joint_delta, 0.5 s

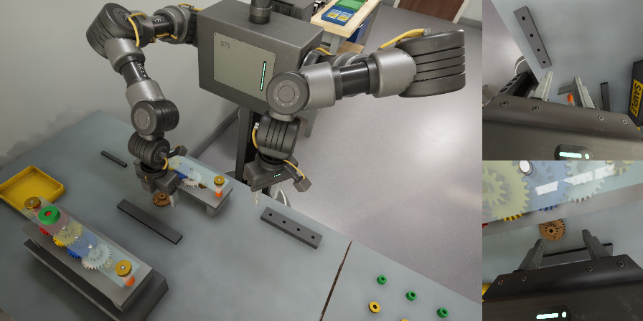R joints 111 -7 -125 81 -55 30 -1, 532 1 50, -6 0 -100, -2 100 0, 74. L joints 136 36 -128 119 -65 27 -133, 459 278 183, 0 0 -100, 86 -51 0, 40. Torso joints 679. Base. Camera 880 427 774, -60 -32 -73, -53 84 7

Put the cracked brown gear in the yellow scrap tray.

R463528490528512467495500 L500499500500500500501500 B500500500
